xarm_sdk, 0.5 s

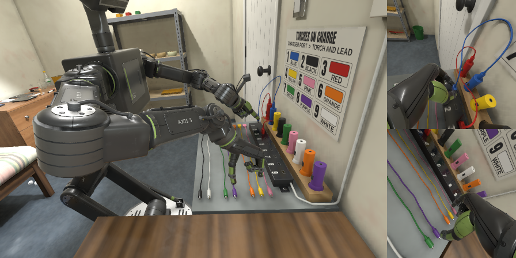R 478 -279 848, 3 -20 -98, 94 35 -5, 49, tips 15 3 124, 15 90 125, 7 44 74, -10 40 66, -21 39 60. L 584 92 875, 70 -9 -71, 3 -99 15, 4, tips 12 -34 124, 15 -60 126, 7 -45 64, -10 -43 57, -21 -42 51. Base. Camera 396 -733 1241, -11 89 -44, 99 7 -11
right.set_servo_cartesian([478.4, -279.2, 848.0, -177.2, 11.6, 110.9])
right.set_gripper_position(431)
right.move_thumb(15.3, 3.4, 124.4)
right.move_index(15.3, 90.3, 125.1)
right.move_middle(6.5, 43.8, 74.4)
right.move_ring(-9.9, 40.4, 66.2)
right.move_little(-21.0, 38.9, 59.9)
left.set_servo_cartesian([584.3, 92.5, 875.0, 168.0, -43.5, 10.0])
left.set_gripper_position(33)
left.move_thumb(12.2, -33.7, 124.4)
left.move_index(15.4, -60.2, 126.0)
left.move_middle(6.9, -44.7, 63.6)
left.move_ring(-9.9, -42.8, 56.6)
left.move_little(-21.4, -41.6, 51.4)
base.move(0.0, 0.0, 0.0)

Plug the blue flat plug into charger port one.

right.set_servo_cartesian([475.2, -290.0, 844.7, -174.8, 13.8, 113.5])
right.set_gripper_position(429)
right.move_thumb(15.3, 3.6, 124.4)
right.move_index(15.4, 90.5, 125.3)
right.move_middle(6.6, 43.8, 74.1)
right.move_ring(-9.9, 40.2, 65.4)
right.move_little(-20.8, 38.8, 59.8)
left.set_servo_cartesian([587.1, 92.3, 867.9, 167.0, -44.1, 11.5])
left.set_gripper_position(0)
left.move_thumb(14.3, -44.2, 121.3)
left.move_index(17.1, -50.4, 123.2)
left.move_middle(6.9, -44.7, 63.5)
left.move_ring(-10.0, -43.0, 56.6)
left.move_little(-21.2, -41.6, 50.9)
base.move(0.0, -0.1, 0.0)
